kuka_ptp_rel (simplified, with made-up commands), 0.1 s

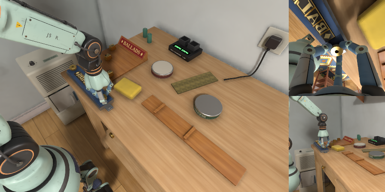R joints -8 -5 131 -2 47 70, 305 45 1034, 0 0 -100, 49 -87 0, 29, tips 0 -23 146, 22 3 146, -15 17 146. Torso joints 277. Base. Camera 139 -393 1577, 43 46 -78, 73 -68 0

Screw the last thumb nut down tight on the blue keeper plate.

PTP_REL {A1 0.13, A2 -0.15, A3 0.18, A4 0.26, A5 -0.38, A6 11.38}
GRIP(13.1)
